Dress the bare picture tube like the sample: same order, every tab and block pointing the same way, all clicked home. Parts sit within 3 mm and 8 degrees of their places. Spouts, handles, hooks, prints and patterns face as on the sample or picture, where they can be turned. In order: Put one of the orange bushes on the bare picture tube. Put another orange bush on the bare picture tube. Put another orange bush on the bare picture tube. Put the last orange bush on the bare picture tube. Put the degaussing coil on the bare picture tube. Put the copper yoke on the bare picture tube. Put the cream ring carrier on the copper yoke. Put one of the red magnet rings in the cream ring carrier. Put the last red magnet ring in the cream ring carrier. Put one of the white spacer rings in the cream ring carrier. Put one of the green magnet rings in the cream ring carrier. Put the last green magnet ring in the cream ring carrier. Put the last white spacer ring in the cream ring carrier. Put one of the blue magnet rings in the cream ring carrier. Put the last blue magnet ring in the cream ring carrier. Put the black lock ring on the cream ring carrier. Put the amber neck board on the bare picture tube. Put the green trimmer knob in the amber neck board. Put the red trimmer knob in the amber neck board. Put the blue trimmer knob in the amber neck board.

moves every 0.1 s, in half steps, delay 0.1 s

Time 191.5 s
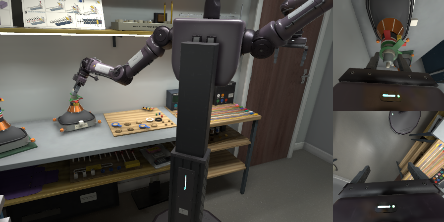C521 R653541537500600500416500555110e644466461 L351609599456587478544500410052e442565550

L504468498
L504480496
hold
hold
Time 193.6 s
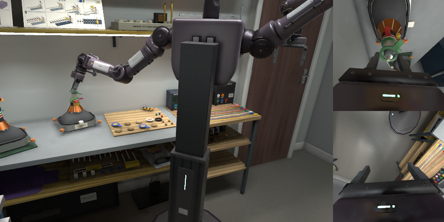C521 R653541537500600500416500554110e644466461 L351605599466592483545500411052e441563556

L502500496510500481500
L502500498510500483500
L502500498510500483500
L502502498508500483500
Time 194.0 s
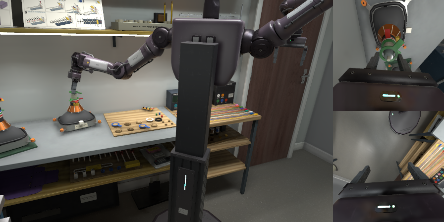C521 R653541537500600500416500554110e644466461 L351606599480597490545500410052e439559560

L500500498507498487500
L502498498503498492500
L502498498502500496500
hold
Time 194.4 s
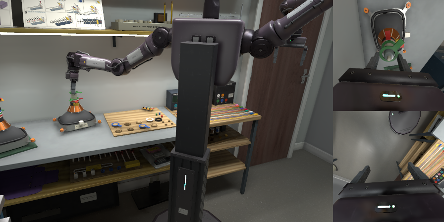C521 R653541537500600500416500554110e644466461 L351606600489599494545499411052e437555562

hold
hold
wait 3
L504504496
L504510496500502502500
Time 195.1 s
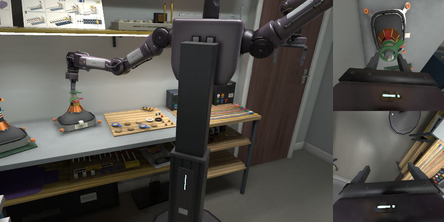C521 R653541537500600500416500554110e644466461 L351607599489599494545500411052e437555562

L502514496
L502518498
L502526498
L502530498
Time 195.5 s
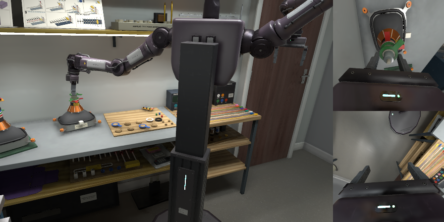C521 R653541537500600500416500554110e644466461 L351611599488599494544500410052e438556562

L502522498
L502512498
L504506498
hold
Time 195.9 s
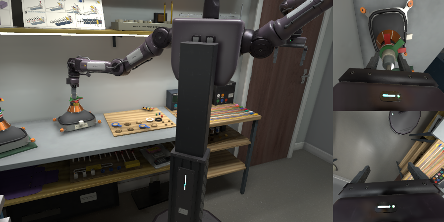C521 R653541537500600500416500554110e644466461 L351615599488599494544500410052e438556562

hold
L502498498502500500510
L502498498500500500509
hold
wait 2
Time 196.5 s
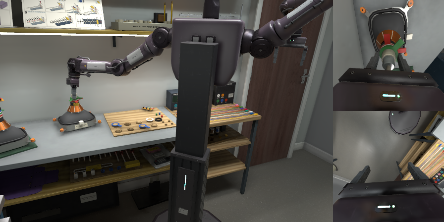C521 R653541537500600500416500554110e644466461 L351615599487599494544500410062e438556562

hold
hold
hold
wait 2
L502488498
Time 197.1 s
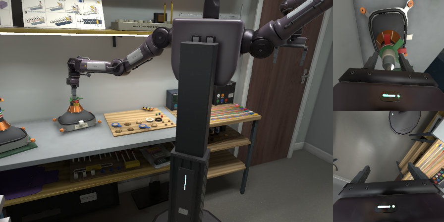C521 R653541537500600500416500554110e644466461 L351615599488599494544500410061e438556562

L504478498
L506472497500500504500
L506470499497500508500
L510466503492500515500
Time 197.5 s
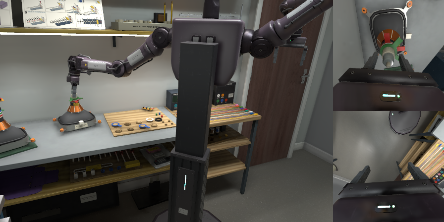C521 R653541537500600500416500554110e644466461 L352610600484599493544500410061e440559561

L515462504488500520500
L519458504489500525500
L521454508487500528500
L521460510489502523500
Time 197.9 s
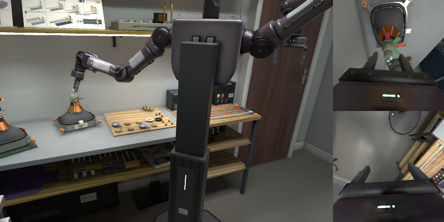C521 R653541537500600500416500554110e644466461 L356601601467593483544500410061e443565555

L520470516492504517505
L530482531495508509500
L544492547498514502500
L565508553502520498500
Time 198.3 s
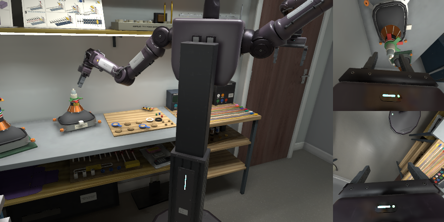C521 R653541537500600500416500554110e644466461 L362597609458589482538500408062e445567554

L584522544502524498500
L594530527502526498500
L594538511502526496500
L595544503502524496500
